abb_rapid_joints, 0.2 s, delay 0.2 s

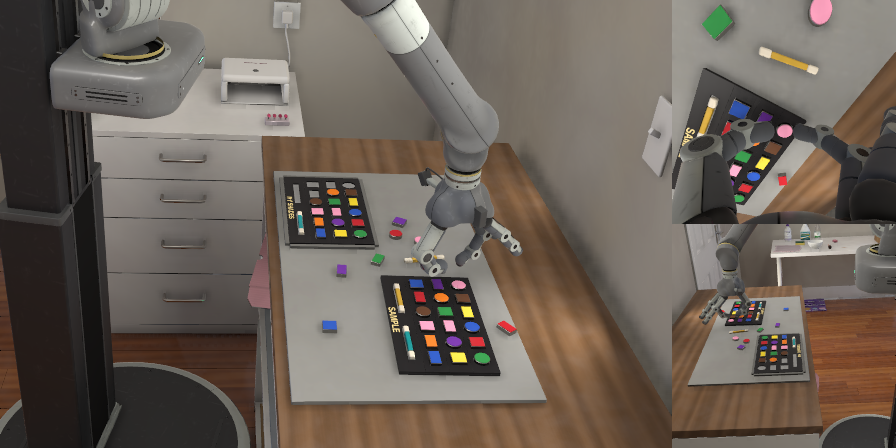R joints 29 61 27 89 -47 42 -33, 660 -88 47, 5 4 -100, 79 60 6, 22, tips 0 -24 158, 30 125 156, 0 22 160, -30 124 157. Torso joints 927. Base. Camera 517 -1406 899, -4 86 -52, 99 10 8
MoveAbsJ [29.0,61.2,27.1,89.5,-47.2,41.6,-33.0], vmax, fine, tool0;
g_MoveTo 22.5;
Set_thumb [0.0,-24.2,158.1];
Set_index [30.3,125.1,156.4];
Set_middle [0.0,21.5,159.9];
Set_ring [-30.3,124.4,157.0];
Set_torso [927.0];
Set_base [0.0,0.0,0.0];

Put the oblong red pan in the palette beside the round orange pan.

MoveAbsJ [31.1,70.8,29.0,67.4,-48.6,56.4,-57.3], vmax, fine, tool0;
g_MoveTo 22.7;
Set_thumb [0.0,-24.1,158.2];
Set_index [30.3,125.2,156.3];
Set_middle [0.0,21.6,159.8];
Set_ring [-30.3,123.8,157.7];
